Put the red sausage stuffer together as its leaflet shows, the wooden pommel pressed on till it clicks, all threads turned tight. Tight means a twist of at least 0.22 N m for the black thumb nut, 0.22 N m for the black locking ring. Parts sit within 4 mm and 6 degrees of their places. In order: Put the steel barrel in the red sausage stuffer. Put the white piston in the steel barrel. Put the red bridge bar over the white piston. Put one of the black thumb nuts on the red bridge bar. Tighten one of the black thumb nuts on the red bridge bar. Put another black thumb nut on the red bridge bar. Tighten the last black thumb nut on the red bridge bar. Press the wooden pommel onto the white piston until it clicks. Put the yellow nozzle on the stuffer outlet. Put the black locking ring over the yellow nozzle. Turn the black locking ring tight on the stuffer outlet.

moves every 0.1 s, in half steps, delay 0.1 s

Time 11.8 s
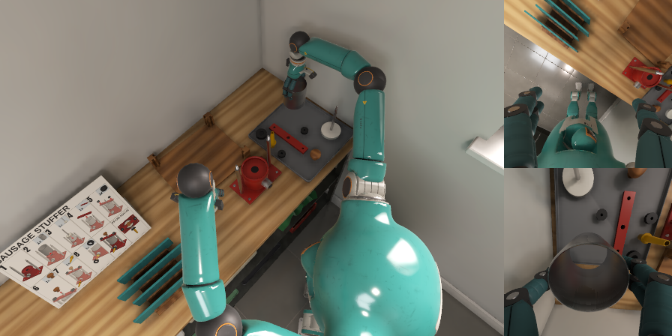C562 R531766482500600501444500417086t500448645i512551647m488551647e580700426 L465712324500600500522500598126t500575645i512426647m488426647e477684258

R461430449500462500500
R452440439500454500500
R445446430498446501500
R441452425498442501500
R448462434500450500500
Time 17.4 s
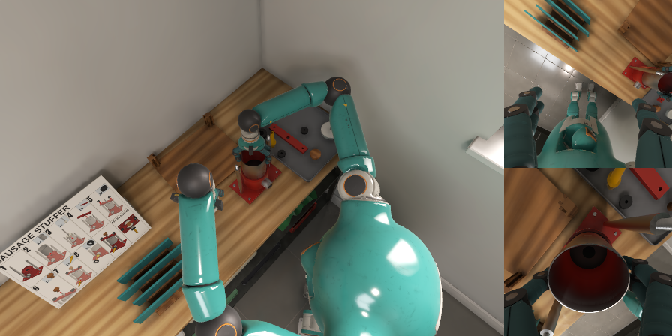C562 R489773403501600498600499499091t500446645i512554647m488553647e558715432 L465712324500600500522500598126t500575645i512426647m488426647e477684258

Rt500491500i500509500m500509500
Rt500493500i500506500m500506500
Rt500497500i500503500
hold
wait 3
R500488500
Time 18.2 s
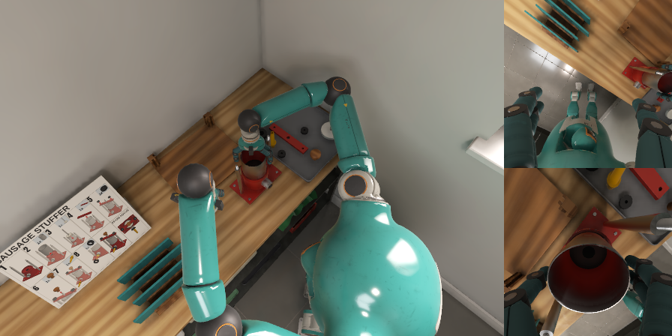C562 R489773403501600498600499499106t500438645i512561647m488561647e558715432 L465712324500600500522500598126t500575645i512426647m488426647e477684258

R500472500
R502450506505498503500
R501432512508494506500t500507500i500496500m500496500
R501422525515486508500t500514500i500488500m500489500
R501420539521480515500m500489500
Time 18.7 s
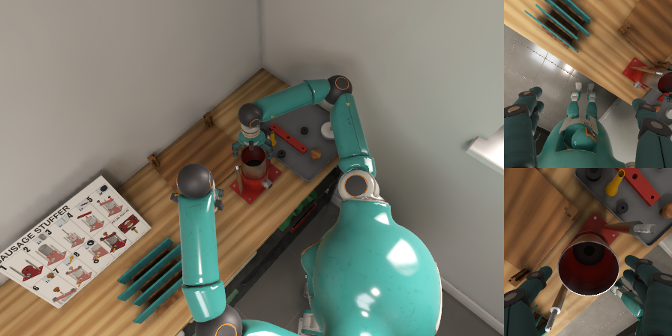C562 R489763405498600501600502501104t500439645i512560647m488560647e559713431 L465712324500600500522500598126t500575645i512426647m488426647e477684258

R502434558529474521500i500488500m500489500
R503452576536468523500i500488500m500489500
R502470589539466527500t500503500i500488500m500488500
R500484598539466528500t500505500i500488500m500488500
R502496601539464528500t500508500i500488500m500488500
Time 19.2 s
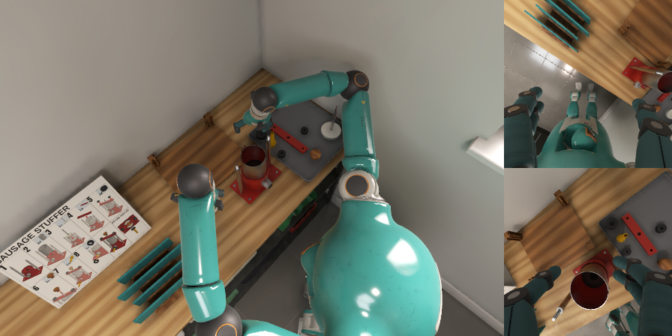C562 R488747423476594525594517530074t500452645i512542647m488543647e573706430 L465712324500600500522500598126t500575645i512426647m488426647e477684258

R501504606541464528500t500508500i500488500m500488500
R501506608541464528500t500510500i500488500m500488500e584474466
R501506606539464528500t500512500i500489500m500488500e569482470
R501506608539464528500t500512500i500495500m500494500
R502508610539464528500t500512500i500496500m500495500
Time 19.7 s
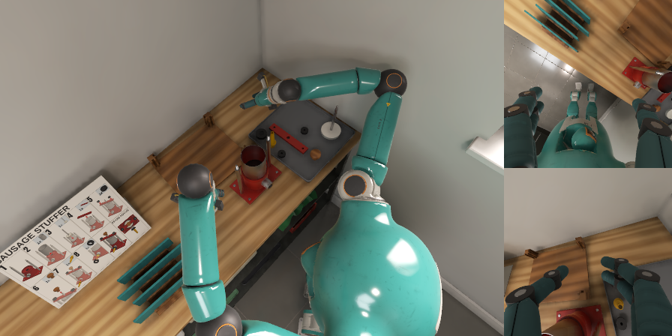C562 R488747452442570542572521566044t500465645i512525647m488526647e596699422 L465712324500600500522500598126t500575645i512426647m488426647e477684258

R502510610539464528500t500503499i500496499m500496499
R501508608539464528500t500511497i500489497m500489497
R500510598534468526500t500502500i500499500m500499500
R501508585529472523500t500511497i500493498m500493498
R498502561521480517500t500499501i500505501m500505501
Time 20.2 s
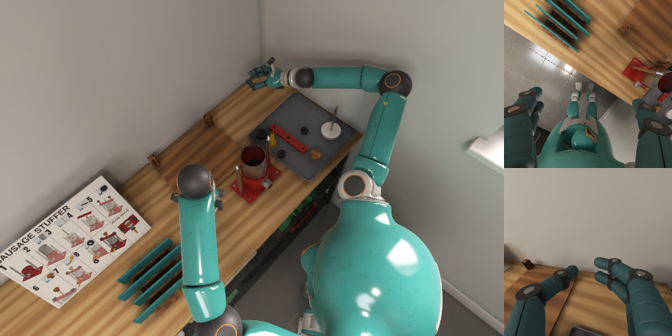C562 R488748481414536537542507591021t500478644i512516645m488516645e598701423 L465712324500600500522500598126t500575645i512426647m488426647e477684258

R498500536513490511500t500499501i500504501
R498498515505496505500
hold
hold
hold
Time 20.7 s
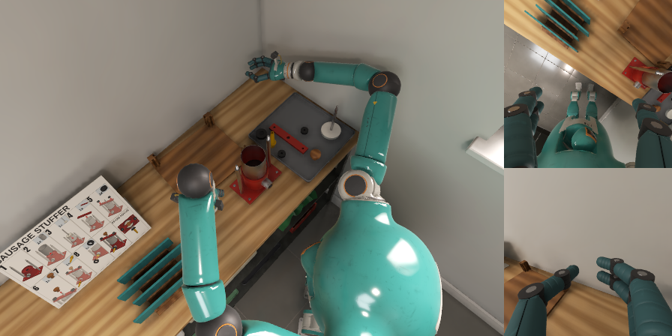C562 R487749490408525531532500595025t500478645i512521646m488521646e593705426 L465712324500600500522500598126t500575645i512426647m488426647e477684258

B500502498
B499507491
B499514482
B499521473
B498527466
